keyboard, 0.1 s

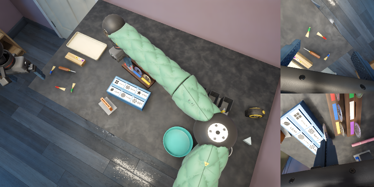R -77 711 425, 18 96 -19, 71 0 71, 1. L -494 639 322, 0 100 0, -100 0 -9, 110. Camera 885, -3 93 36, 100 3 0

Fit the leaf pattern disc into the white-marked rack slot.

R> d14 f1 w17 x1
